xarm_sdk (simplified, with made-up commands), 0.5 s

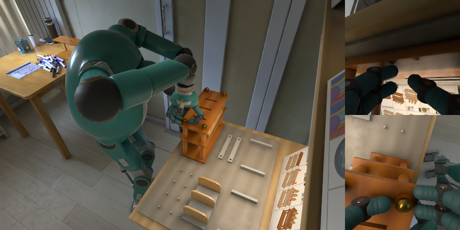R 317 -269 189, 0 2 -100, -99 17 0, 24, tips 0 -21 129, 12 20 131, -12 20 130. L 359 -185 43, 46 -64 -61, 81 59 -1, 12, tips 0 15 145, 12 -14 146, -12 -14 147. Base. Camera 323 -867 753, -6 75 -66, 100 4 -5
right.set_servo_cartesian([317.5, -269.0, 188.7, 180.0, 0.9, -99.5])
right.set_gripper_position(161)
right.move_thumb(0.0, -21.1, 129.2)
right.move_index(11.5, 19.9, 130.8)
right.move_middle(-11.5, 19.9, 130.5)
left.set_servo_cartesian([359.0, -185.3, 42.6, -179.2, 52.3, 126.8])
left.set_gripper_position(79)
left.move_thumb(0.0, 15.1, 145.3)
left.move_index(11.5, -13.6, 146.4)
left.move_middle(-11.5, -13.9, 146.8)
base.move(0.0, 0.0, 0.0)

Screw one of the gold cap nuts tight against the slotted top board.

right.set_servo_cartesian([316.8, -266.2, 188.6, 181.2, 0.5, -35.5])
right.set_gripper_position(162)
right.move_thumb(0.0, -20.1, 129.2)
right.move_index(11.5, 19.4, 130.6)
right.move_middle(-11.5, 19.9, 130.9)
left.set_servo_cartesian([359.4, -184.8, 40.5, -179.5, 52.1, 126.7])
left.set_gripper_position(85)
left.move_thumb(0.0, 15.0, 145.1)
left.move_index(11.5, -14.2, 146.9)
left.move_middle(-11.5, -14.2, 146.9)
base.move(-0.1, 0.1, 0.0)
